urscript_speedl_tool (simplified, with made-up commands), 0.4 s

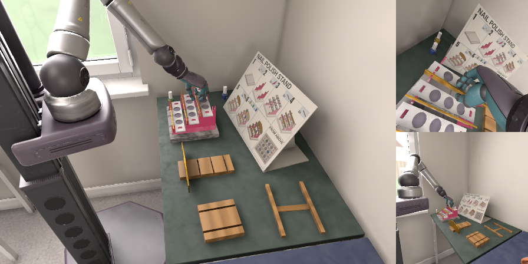R -22 648 943, 1 100 0, 99 -1 13, 15, tips 15 32 125, 24 61 126, 6 62 125, -10 40 64, -21 39 58. Base. Camera 1544, -2 67 75, 100 3 0

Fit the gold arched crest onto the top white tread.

speedl(in_tool([0.000, 0.000, -0.026, 0.00, 0.00, 0.00]), a=5)
rq_move(216)
set_thumb([0.000, 0.000, 0.000])
set_index([0.000, 0.000, 0.000])
set_middle([0.000, 0.000, 0.000])
set_ring([0.000, 0.000, 0.005])
set_little([0.000, 0.000, 0.000])
set_base([0.000, 0.000, 0.000])
